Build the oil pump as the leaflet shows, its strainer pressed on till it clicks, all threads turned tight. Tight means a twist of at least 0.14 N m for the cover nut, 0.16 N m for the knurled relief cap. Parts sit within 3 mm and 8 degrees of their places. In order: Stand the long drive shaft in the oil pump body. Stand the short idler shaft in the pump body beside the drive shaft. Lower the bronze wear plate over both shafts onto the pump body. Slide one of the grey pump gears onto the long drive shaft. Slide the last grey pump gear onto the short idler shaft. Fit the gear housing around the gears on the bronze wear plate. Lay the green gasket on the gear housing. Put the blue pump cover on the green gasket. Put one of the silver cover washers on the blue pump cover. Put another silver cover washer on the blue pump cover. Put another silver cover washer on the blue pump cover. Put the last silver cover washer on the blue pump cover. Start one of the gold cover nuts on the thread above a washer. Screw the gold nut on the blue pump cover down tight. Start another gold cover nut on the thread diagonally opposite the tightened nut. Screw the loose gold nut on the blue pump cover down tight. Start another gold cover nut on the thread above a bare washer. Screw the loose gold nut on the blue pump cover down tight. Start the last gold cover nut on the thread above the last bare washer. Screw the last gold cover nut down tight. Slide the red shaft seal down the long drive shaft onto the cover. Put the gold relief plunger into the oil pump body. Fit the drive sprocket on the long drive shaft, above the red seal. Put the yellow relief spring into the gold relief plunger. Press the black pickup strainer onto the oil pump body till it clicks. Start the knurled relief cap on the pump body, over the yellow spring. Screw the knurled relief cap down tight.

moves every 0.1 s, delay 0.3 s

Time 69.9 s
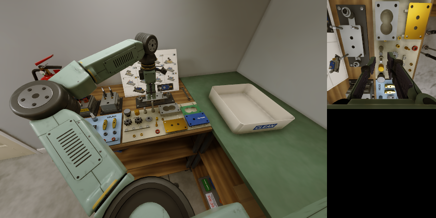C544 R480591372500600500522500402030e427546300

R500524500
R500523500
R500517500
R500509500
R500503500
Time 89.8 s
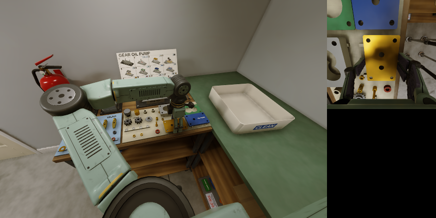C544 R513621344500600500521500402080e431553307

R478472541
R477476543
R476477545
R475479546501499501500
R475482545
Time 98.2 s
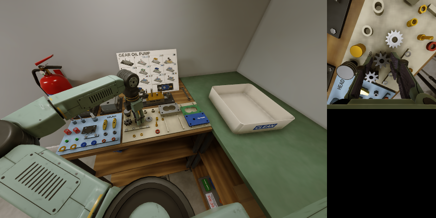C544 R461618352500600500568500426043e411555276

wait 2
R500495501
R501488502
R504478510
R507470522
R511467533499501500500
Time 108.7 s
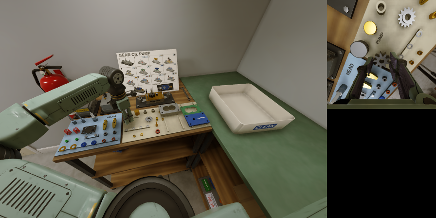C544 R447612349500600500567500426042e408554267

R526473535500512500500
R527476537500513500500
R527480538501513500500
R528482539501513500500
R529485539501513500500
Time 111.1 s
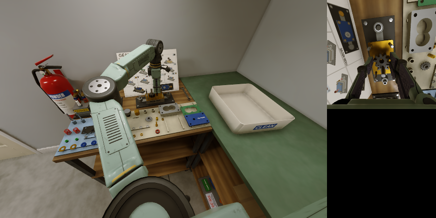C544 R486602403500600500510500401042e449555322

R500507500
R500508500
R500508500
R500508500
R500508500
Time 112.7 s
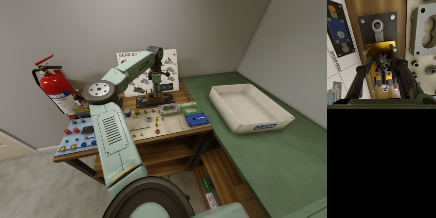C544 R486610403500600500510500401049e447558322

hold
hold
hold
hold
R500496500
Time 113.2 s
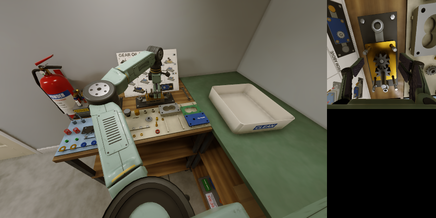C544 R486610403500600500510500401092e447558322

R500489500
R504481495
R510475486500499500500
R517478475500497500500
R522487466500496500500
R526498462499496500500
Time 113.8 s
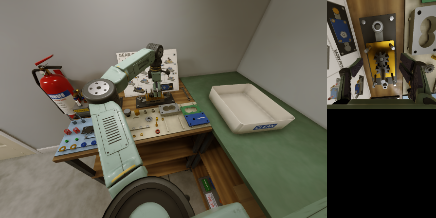C544 R486606402500600500510500401092e447556321

R527505460499495500500
R526512462499495500500
R524517465499496499500
R518519474
R510518485499499499500
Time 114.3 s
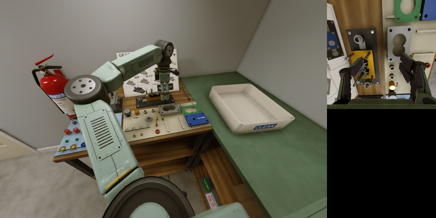C544 R497600387500600500516501401092e441551315

R504513494500499500500
R501506498
hold
hold
hold
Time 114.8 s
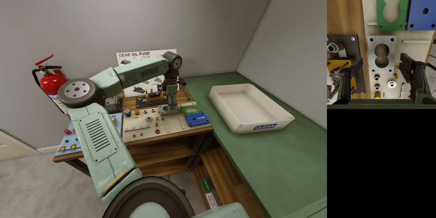C544 R506609373500600501522501402092e438552314

R500501500
hold
hold
hold
R499504500
R499508500
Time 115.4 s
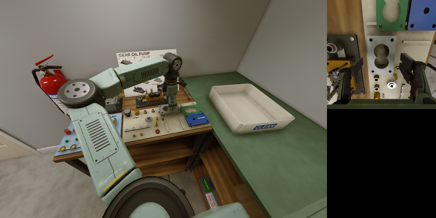C544 R506609373500600500522500402092e438553314

R499511500
R500513500
R500515500
R500514499499500500500
R500510500
R500507500
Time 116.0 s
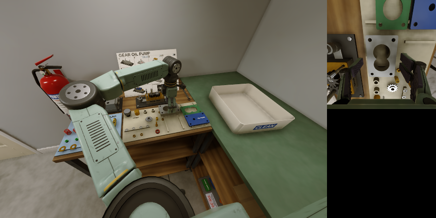C544 R506614373500600500522500402092e437555314

hold
hold
hold
R500500500500500500481
hold
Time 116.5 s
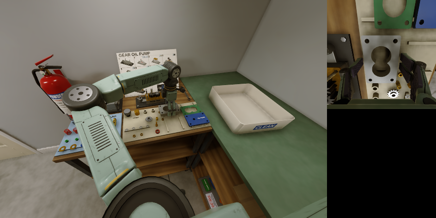C544 R506619373500600500522500402092e437557315

hold
hold
R500500500
hold
R500500500500500500492
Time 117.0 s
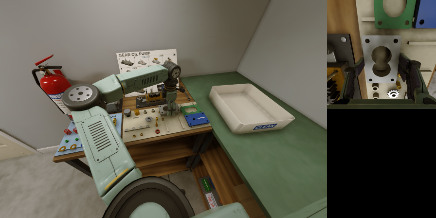C544 R506619373500600500522500402080e437557315

hold
hold
hold
hold
hold
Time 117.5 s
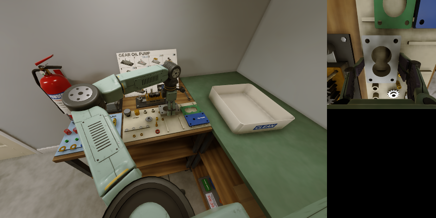C544 R506619373500600500522500402080e437557315

R500496501
R499488501
R495476506
R489465513
R482460521
R476463528
R472467534
R470473536
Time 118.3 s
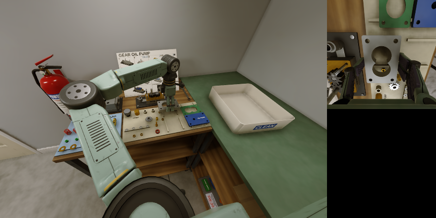C544 R504610376500600500522500402080e438553314

R469478537
R470485536
R476493529
R486504517
R494508507
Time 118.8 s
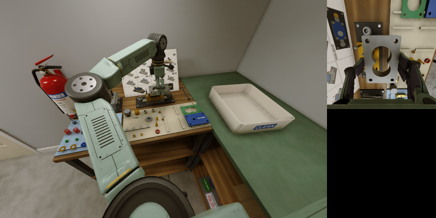C544 R489594393501600499522499402080e444549317

R498505503
hold
hold
hold
hold
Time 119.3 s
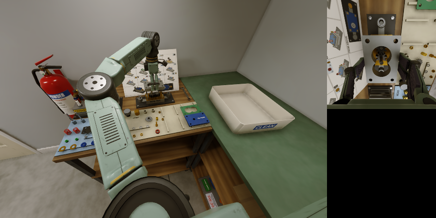C544 R481594402500600500522500402080e448551320

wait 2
R500501499
R500503499
R500505500
R500507500
R500513500
R499518500
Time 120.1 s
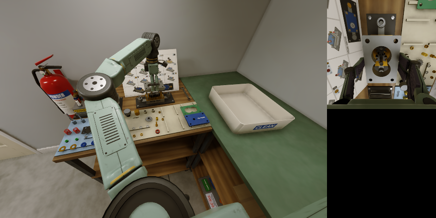C544 R482595402500600500522500402080e448551320

R499520500
R500520500
R501520500
R501520499
R500513500
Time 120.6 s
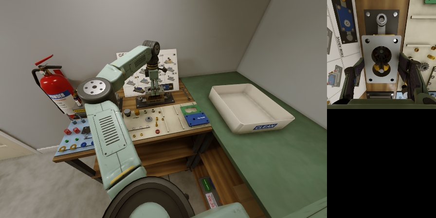C544 R481605402500600500522500402080e446555320

R499505500
R500501500
hold
hold
R500501500500500500510
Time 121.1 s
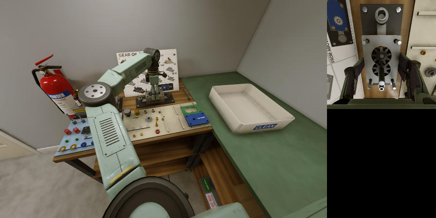C544 R482612402500600500522500402080e444559320

R500501500500500500506
hold
hold
R500495499
R500487499
R507479497
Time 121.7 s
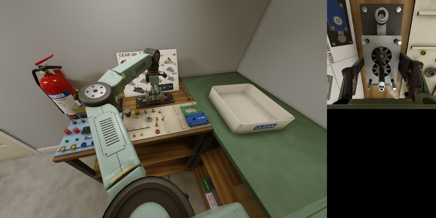C544 R482612402500600500522500402086e444559320

R520473491
R533475485
R543483480
R549492477500500500500
R551498476
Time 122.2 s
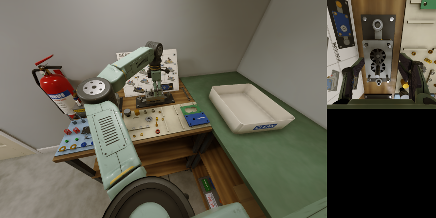C544 R487603399500600500522500402086e445555320

R550502476
R550505476
R550509476
R548512478
R546516479
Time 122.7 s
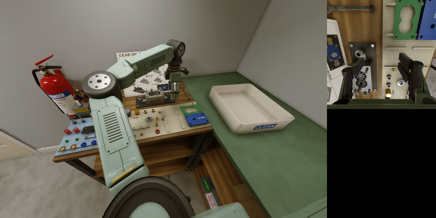C544 R513600387499600500522500402086e451551322

R544521479
R532522484
R518520491
R506514498
R502507500
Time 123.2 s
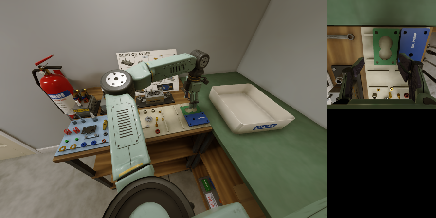C544 R538609375500600500522500402086e461552327

R500502500
hold
hold
R500500500
hold
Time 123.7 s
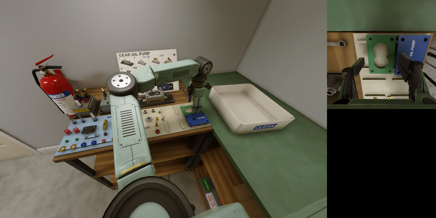C544 R541614374500600500522500402086e463555328

hold
R500502503
R499504507
R498505508
R498505507
R499509505
R500513502
R500510500
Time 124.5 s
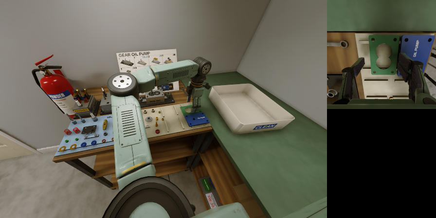C544 R541615376500600500522500402086e464556329

hold
R500500498
R501500496
R501500496
R501500495
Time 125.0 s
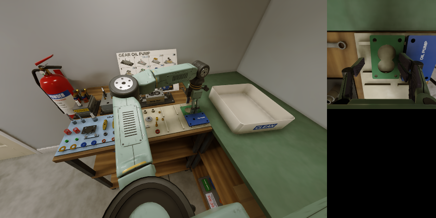C544 R540620377500600500522500402086e464558330

R501500495
R501500495
R501500495
R501500495
hold
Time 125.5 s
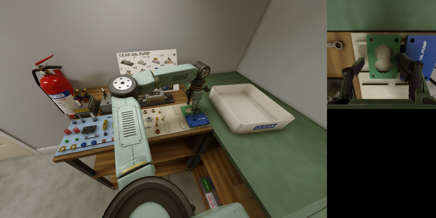C544 R541620375500600500522500402086e463557329

hold
R500500501
R500501503
R500503502
R500505501
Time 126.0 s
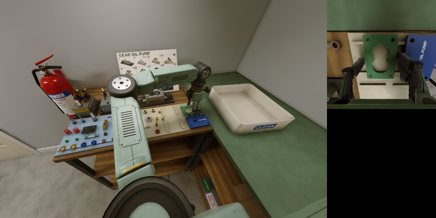C544 R541620373500600500522500402086e462557329

hold
hold
hold
R500500500500500500491
hold
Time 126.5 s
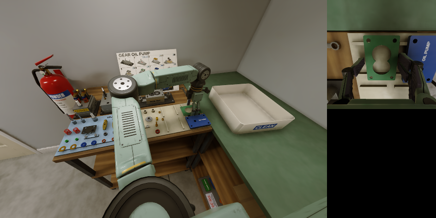C544 R541621374500600500522500402086e463558329

hold
hold
hold
hold
hold
hold
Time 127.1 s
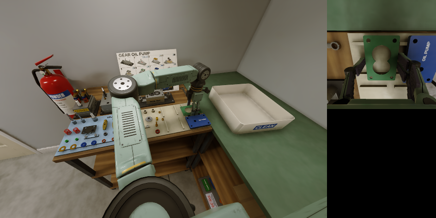C544 R541621374500600500522500402080e463558329

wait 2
R499496500
R497488501
R490479505
R478472511
R466469516
R459470518
R457474520
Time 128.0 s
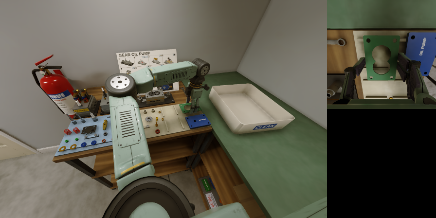C544 R539616375500600500522500402080e462556328

R456477521
R454480522
R453482522
R453484522
R453486522
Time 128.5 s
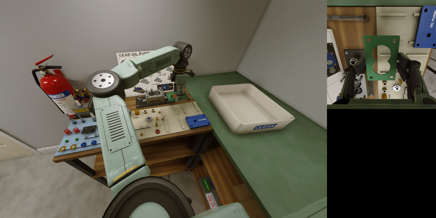C544 R518601385500600500522500402080e453550323

R451490523
R453496522
R464504517
R480511510
R491512504
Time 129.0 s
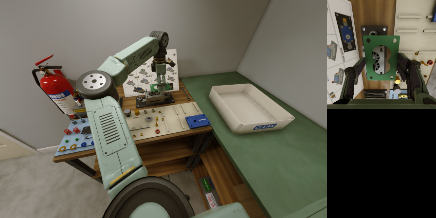C544 R490593398501600500522499402080e448549320

R498507502
R500502501
hold
hold
hold
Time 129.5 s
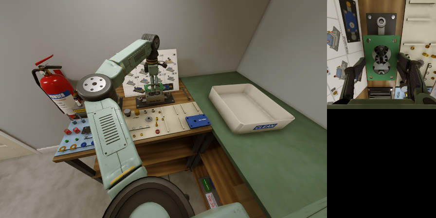C544 R482597402500600500522500402080e447552320

R500500500
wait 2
R500502500
R500504500
R500506500
R500508500
R500513499
R500518499
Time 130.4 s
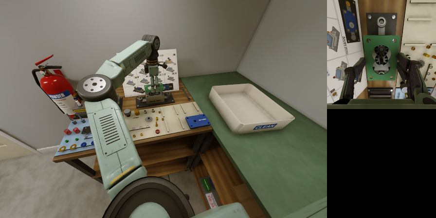C544 R482598402500600500522500402080e447552320

R500520500
R500519500
R500514500
R500508500
hold
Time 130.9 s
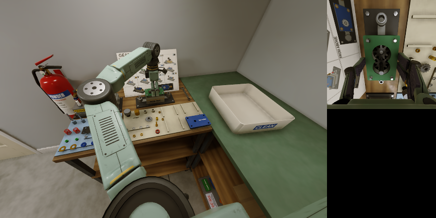C544 R482606402500600500522500402080e445556320

hold
R500501500500500500512
hold
hold
R500500500
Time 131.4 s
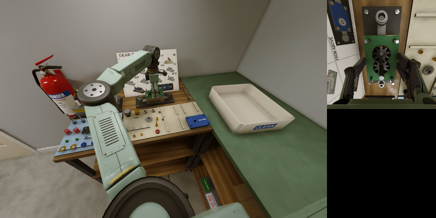C544 R482609402500600500522500402080e444558320

R501498500
R502492499
R505485495
R517482486
R530482476
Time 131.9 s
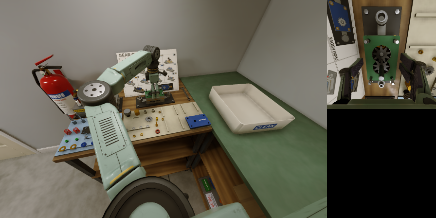C544 R482609402500600500522500402092e444558320

R538487470
R542491466
R543496465
R544498465
R544501466
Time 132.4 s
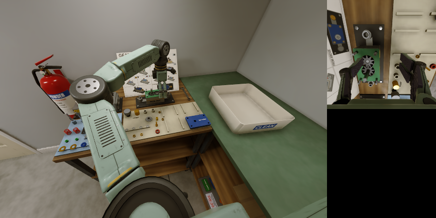C544 R495600391500600501522501402092e443552318

R544502466
R545504465
R543505466
R544508465
R543510466
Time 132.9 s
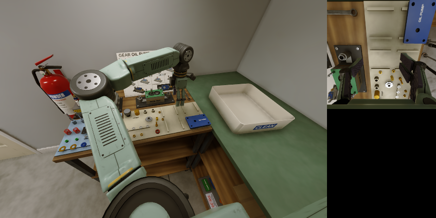C544 R519600372499600501522501402092e446548318

R539514468
R535518472
R523519482
R511516491
R504510497
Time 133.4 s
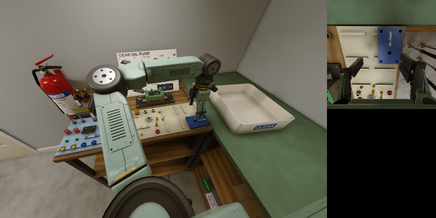C544 R540605356499600501522501402092e456546323

hold
R500501500
hold
hold
hold
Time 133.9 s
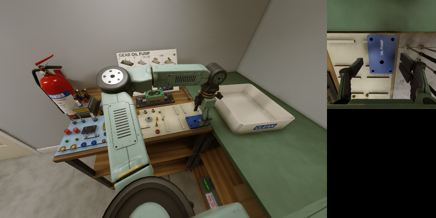C544 R546612350500600500522500402092e460548325

hold
R500504500
R500509499
R500515499
R500518499
R500515500
R500509500
hold
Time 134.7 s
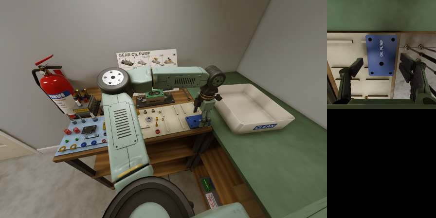C544 R546615350500600500522500402092e459550326

hold
hold
R500500500499500500481
hold
R500500501500500500500
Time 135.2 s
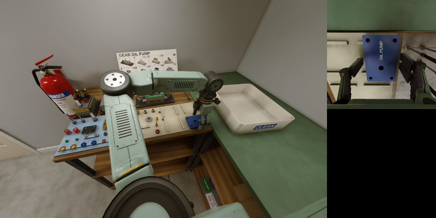C544 R546620350500600500522500402092e459552326

hold
R500500500
hold
hold
R500500500500500500492
